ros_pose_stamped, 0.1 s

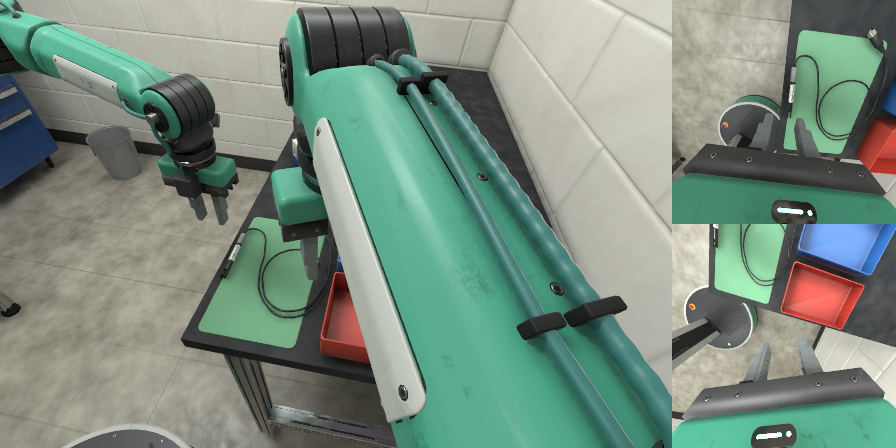R 578 -140 263, 0 0 -100, 92 -40 0, 40. L 543 159 130, -1 1 -100, 59 -81 -1, 32. Camera 424 -307 552, 48 52 -71, 76 -64 5
right_pose: {position: {x: 0.5780, y: -0.1399, z: 0.2633}, orientation: {x: -0.836, y: -0.549, z: -0.001, w: 0.001}}
right_gripper: {position: 0.0400}
left_pose: {position: {x: 0.5428, y: 0.1591, z: 0.1302}, orientation: {x: -0.951, y: -0.309, z: 0.003, w: 0.004}}
left_gripper: {position: 0.0323}

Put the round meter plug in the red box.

right_pose: {position: {x: 0.5800, y: -0.1381, z: 0.2623}, orientation: {x: -0.754, y: -0.657, z: 0.000, w: 0.002}}
left_pose: {position: {x: 0.5432, y: 0.1436, z: 0.0823}, orientation: {x: -0.937, y: -0.350, z: 0.000, w: 0.001}}
